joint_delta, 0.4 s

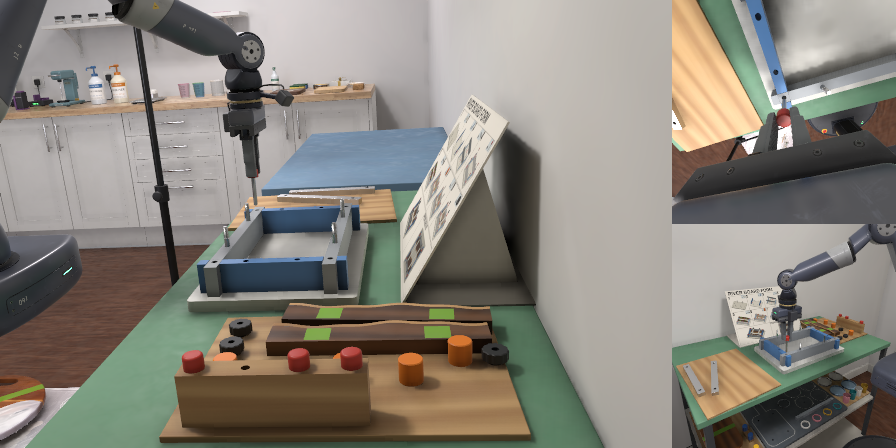R joints -45 44 71 0 65 44, 429 369 152, -1 0 -100, 2 -100 0, 20. Torso joints 509. Base. Camera 736 -790 379, -12 95 -28, 99 11 -7

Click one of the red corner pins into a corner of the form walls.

R500504502500494499480 B500500500
